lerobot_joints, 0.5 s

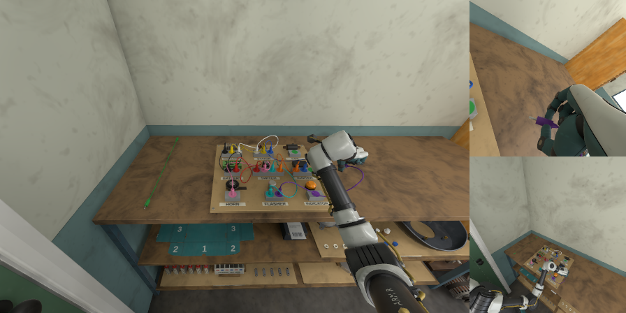R joints 32 38 88 -13 -93 49, 488 -599 118, -2 -30 -95, 39 -88 27, 2, tips 18 33 107, 20 55 109, 6 45 63, -10 43 56, -22 42 51. Torso joints 309. Base. Head -17 33. Camera 108 -31 561, 76 -24 -60, -29 -96 1
{"j1.pos": 32.2, "j2.pos": 38.1, "j3.pos": 88.0, "j4.pos": -12.9, "j5.pos": -93.2, "j6.pos": 48.9, "grip.pos": 2, "thumb_x.pos": 17.9, "thumb_y.pos": 33.3, "thumb_z.pos": 106.9, "index_x.pos": 19.9, "index_y.pos": 55.0, "index_z.pos": 108.6, "middle_x.pos": 6.5, "middle_y.pos": 44.9, "middle_z.pos": 62.8, "ring_x.pos": -10.4, "ring_y.pos": 43.2, "ring_z.pos": 55.6, "little_x.pos": -22.0, "little_y.pos": 42.1, "little_z.pos": 50.8, "t1.pos": 308.6, "forward.pos": 0.0, "left.pos": 0.0, "turn_left.pos": 0.0, "pan.pos": -16.7, "tilt.pos": 33.4}

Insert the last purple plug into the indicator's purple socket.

{"j1.pos": 30.4, "j2.pos": 31.8, "j3.pos": 94.5, "j4.pos": -21.3, "j5.pos": -95.0, "j6.pos": 26.3, "grip.pos": 0, "thumb_x.pos": 18.0, "thumb_y.pos": 37.4, "thumb_z.pos": 103.6, "index_x.pos": 20.7, "index_y.pos": 47.5, "index_z.pos": 104.4, "middle_x.pos": 6.5, "middle_y.pos": 44.9, "middle_z.pos": 62.7, "ring_x.pos": -10.6, "ring_y.pos": 43.6, "ring_z.pos": 55.3, "little_x.pos": -21.6, "little_y.pos": 42.0, "little_z.pos": 50.8, "t1.pos": 308.6, "forward.pos": 0.0, "left.pos": 0.0, "turn_left.pos": 0.0, "pan.pos": -16.7, "tilt.pos": 33.4}
